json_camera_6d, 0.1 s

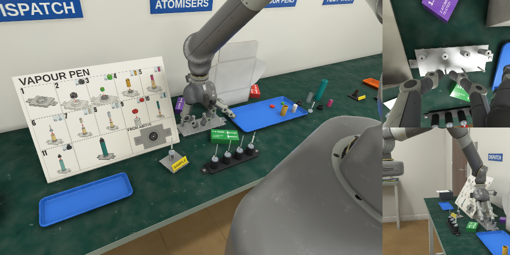R 30 -22 860, 2 75 67, 93 -26 26, 10, tips 0 -18 176, 30 125 157, 0 16 179, -30 124 157. Camera 1354, 6 -79 -61
{"arm": {"position": [0.030, -0.022, 0.860], "rotation": [-0.364, -0.614, 0.700, 0.931, -0.256, 0.259], "gripper": 0.010, "thumb": [0.000, -0.018, 0.176], "index": [0.030, 0.125, 0.157], "middle": [0.000, 0.016, 0.179], "ring": [-0.030, 0.124, 0.157]}}

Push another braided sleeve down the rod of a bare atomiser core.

{"arm": {"position": [0.030, -0.019, 0.861], "rotation": [-0.364, -0.616, 0.699, 0.931, -0.256, 0.259], "gripper": 0.010, "thumb": [0.000, -0.018, 0.176], "index": [0.030, 0.125, 0.156], "middle": [0.000, 0.016, 0.179], "ring": [-0.030, 0.124, 0.157]}}
